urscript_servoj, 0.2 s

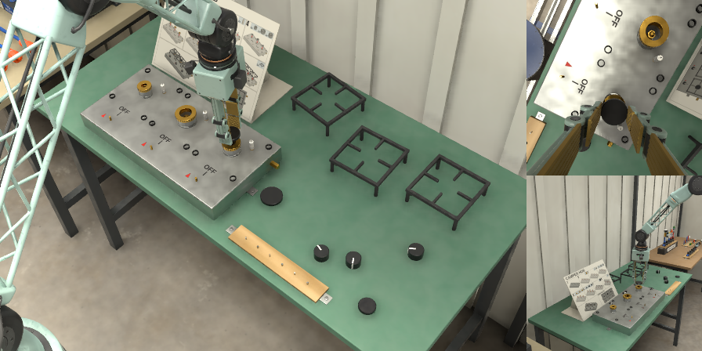R joints -10 41 101 -1 38 80, 807 131 141, 1 -1 -100, 94 35 1, 49. Torso joints 147. Camera 21 -810 1435, 43 46 -78, 67 -74 -6
servoj([-0.1709, 0.7082, 1.7604, -0.0149, 0.6653, 1.3990])
rq_move(184)
set_torso([0.147])

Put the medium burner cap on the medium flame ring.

servoj([-0.1696, 0.7253, 1.7639, -0.0009, 0.6528, 1.3871])
rq_move(198)
